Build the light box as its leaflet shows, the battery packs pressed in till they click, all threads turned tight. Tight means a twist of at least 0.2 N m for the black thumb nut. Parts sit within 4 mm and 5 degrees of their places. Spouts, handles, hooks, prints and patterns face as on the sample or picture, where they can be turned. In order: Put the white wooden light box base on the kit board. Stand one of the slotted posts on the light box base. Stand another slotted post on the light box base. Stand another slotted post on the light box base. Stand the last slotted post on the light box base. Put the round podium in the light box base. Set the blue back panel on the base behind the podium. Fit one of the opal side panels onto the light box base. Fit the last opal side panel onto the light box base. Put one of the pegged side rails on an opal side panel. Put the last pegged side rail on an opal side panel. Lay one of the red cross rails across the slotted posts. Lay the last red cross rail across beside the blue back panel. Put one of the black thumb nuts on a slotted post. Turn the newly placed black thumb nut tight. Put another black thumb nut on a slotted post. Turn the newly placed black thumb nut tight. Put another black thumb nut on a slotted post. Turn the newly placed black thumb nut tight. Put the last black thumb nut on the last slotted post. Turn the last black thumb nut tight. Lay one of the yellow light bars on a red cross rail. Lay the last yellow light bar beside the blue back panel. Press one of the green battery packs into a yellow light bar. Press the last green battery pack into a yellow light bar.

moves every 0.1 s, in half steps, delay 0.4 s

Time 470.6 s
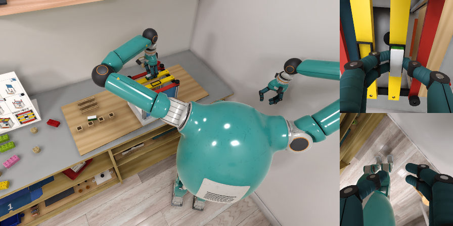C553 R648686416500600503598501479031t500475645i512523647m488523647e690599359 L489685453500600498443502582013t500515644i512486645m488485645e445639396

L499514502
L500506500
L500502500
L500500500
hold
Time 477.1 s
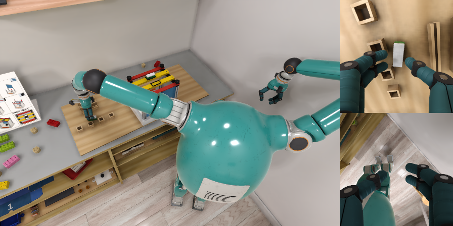C553 R648686416500600502598500479031t500475645i512523647m488523647e691599359 L403738418501600491474509596029t500524645i512477646m488478647e442633380

Li500499502
Li500498502
Lt500496500i500501502m500505500
Lt500490500i500503501m500506500
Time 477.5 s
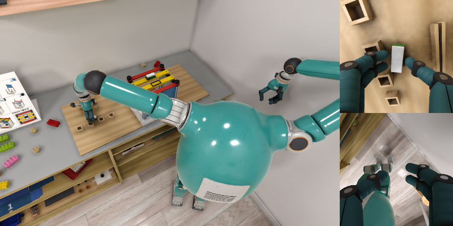C553 R648686416500600503598500479031t500475645i512523647m488523647e691599359 L403742418501600491474509596028t500524645i512479645m488478647e441636382

Lt500495500i500504501m500506500
Lt500495500i500504500m500506500
Lt500499500i500501500m500502500
Lt500487495i500508497m500509496
Lt500476488i500517493m500518492
Lt500469482i500523489m500524488
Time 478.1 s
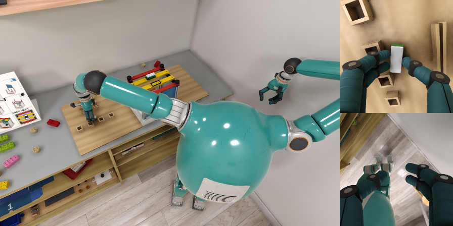C553 R648686416500600502598500479031t500475645i512523647m488523647e691599359 L403742418501600491474509596018t500517646i512483647m488482647e441636382

Li500523489
Lt500471484i500524489m500524489
hold
hold
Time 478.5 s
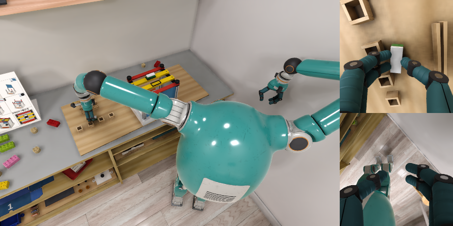C553 R648686416500600503598500479031t500475645i512523647m488523647e691599359 L403742418501600491474509596014t500515645i512484646m488484647e441636382

L500478500
L502454501
L500428503
L506412502
L512394504
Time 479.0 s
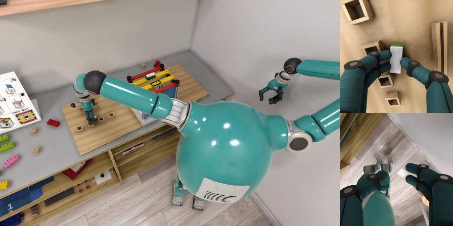C553 R648686416500600503598500479031t500475645i512523647m488523647e691599359 L403742418501600491474509596013t500515644i512484646m488484647e441636382

L524384508500498500500e516448452
L536382512500494500500
L548386513501494498500
L561394515500494497500
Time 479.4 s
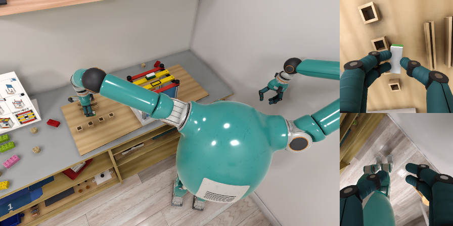C553 R648686416500600503598500479031t500475645i512523647m488523647e691599359 L403728418501600491474509596013t500515644i512484646m488484647e443628377

L572400521498492499500
L582410524498490499500
L591420525501490498500
L600432527501490498500
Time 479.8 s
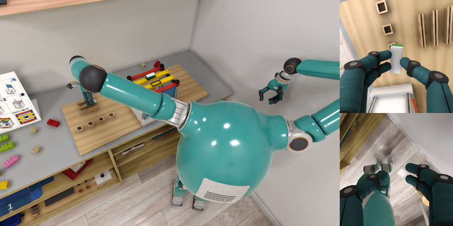C553 R648686416500600503598500479031t500475645i512523647m488523647e690599359 L411703420501600492471508595013t500515644i512484646m488484647e447617367

L607440527500490497500
L611452528500490497500e503496502
L612460531500490497500
L616470532500490497500
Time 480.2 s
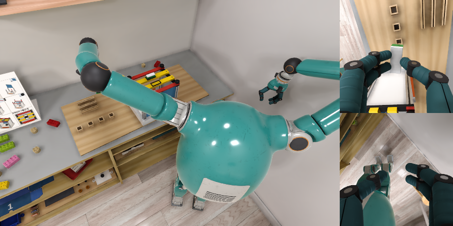C553 R648686416500600502598500479031t500475645i512523647m488523647e690599359 L428684425501600492465508593013t500515644i512484646m488484647e452609361

L619478531500488497500
L622488531500488497500
L614496531500488500500
L588502523500492500500
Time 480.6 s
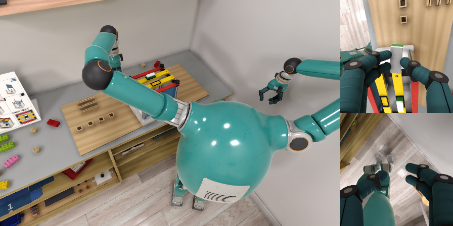C553 R648686416500600502598500479031t500475645i512523647m488523647e690599359 L451672431502600492459508591013t500515644i512484646m488484647e453607361

L558506516500494497500
L545508513
L542510511501496498500e473582557
L543510509501494498500e474616575
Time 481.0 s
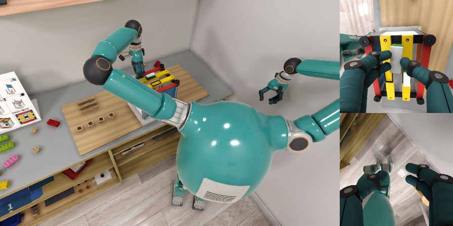C553 R648686416500600503598500479031t500475645i512523647m488523647e690599359 L476669437503600492451508587013t500515644i512484646m488484647e450612371

L548518513501494498500t500472485m500525488e487604578
Re501500498 L551530515500494500500e505564564
L540532510e508526539
L523528502498498499500
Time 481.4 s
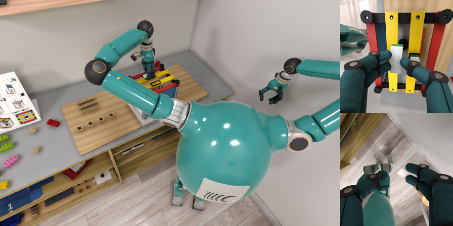C553 R648686416500600503598500479031t500475645i512523647m488523647e690599359 L487671440504600492448509585013t500515644i512484646m488484647e445625383

L507518500
hold
hold
hold
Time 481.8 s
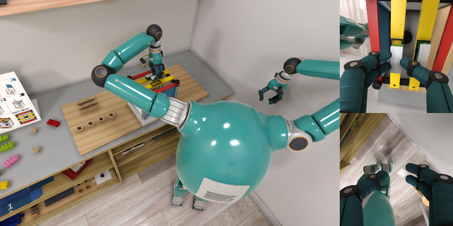C553 R648686416500600503598500479031t500475645i512523647m488523647e691599359 L497676443504600493445508583013t500515644i512484646m488484646e444640396

hold
L498504499499500502500
L495508496496500505500
L496510495495500506500
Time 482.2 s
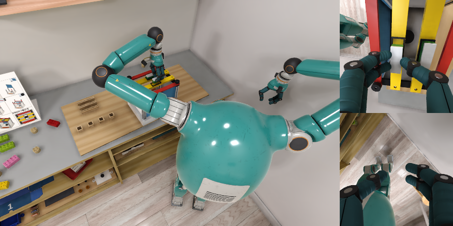C553 R648686416500600503598500479031t500475645i512523647m488523647e691599359 L498679443505600492445509583013t500515644i512484646m488484646e445641396

L498508496
L498510499499500502500
L498512499
L498512499
L500510500
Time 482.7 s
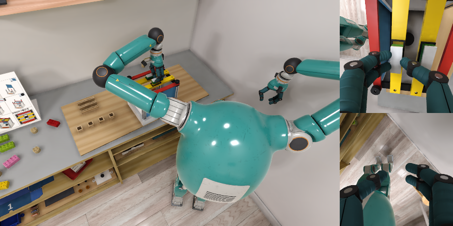C553 R648686416500600503598500479031t500475645i512523647m488523647e691599359 L497680442502599490444510582013t500515644i512484646m488484646e445642397

L500506500
hold
L500504500
L500498500
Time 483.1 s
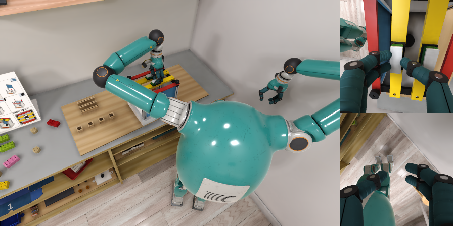C553 R648686416500600503598500479031t500475645i512523647m488523647e691599359 L497682442501599489444510582013t500515644i512484646m488484646e445642397

hold
hold
Lt500473486i500525488
hold
hold
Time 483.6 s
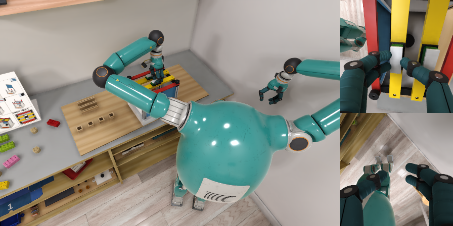C553 R648686416500600502598500479031t500475645i512523647m488523647e691599359 L497682442502599489444510582013t500515644i512484646m488484646e445642397

L500506500
L500512500
L501516498
L500520500
